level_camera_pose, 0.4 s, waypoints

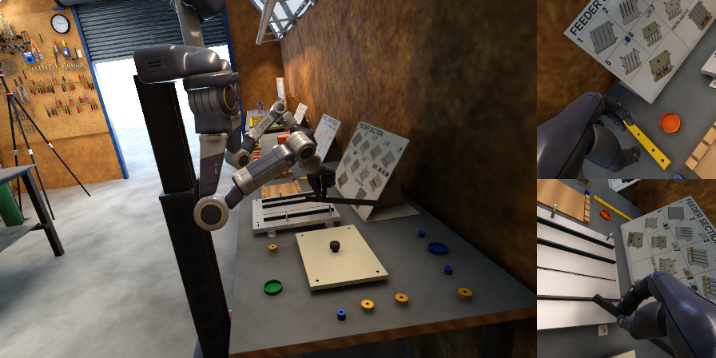R 119 407 928, 8 100 -1, 47 -3 88, 0, tips 15 40 124, 24 55 125, 8 54 126, -10 43 56, -22 42 51. L 127 376 1402, 0 100 0, -95 0 30, 31, tips 15 -23 125, 24 -69 125, 6 -70 126, -10 -41 66, -22 -39 60. Base. Camera 519, -5 33 94, 99 14 0
R530602482508600499547497588000t500500500i500500500m500500500r500500500l500500500 L532594600500600500405500530031t500500500i500500500m500500500r500500500l500500500 B500500500

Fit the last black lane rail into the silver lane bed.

R499606500510599505505495600000t501515494i498493497m498490495 L532594600500600500404500530032
